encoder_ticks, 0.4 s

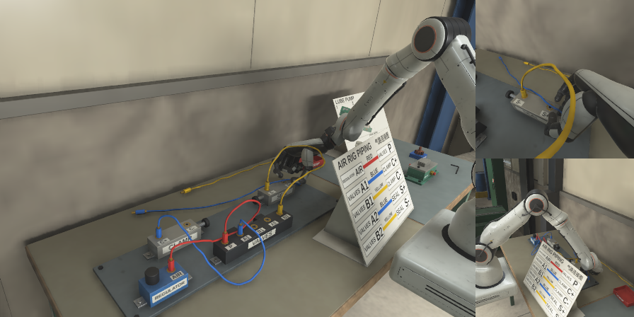R joints 23 43 103 66 50 -98, 664 -42 53, -7 52 -85, 99 13 0, 17, tips 24 39 155, 24 94 157, 9 61 105, -14 57 94, -30 56 84. Torso joints 578. Base. Camera 2 839 627, 66 -63 -42, -67 -74 5
2314,2532,3219,2794,2619,930,17,24,39,155,24,94,157,9,61,105,-14,57,94,-30,56,84,578,0,0,2048

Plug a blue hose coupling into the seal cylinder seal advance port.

2318,2512,3180,2663,2661,1119,17,24,40,155,24,94,157,9,61,105,-14,57,94,-30,56,85,578,0,0,2048
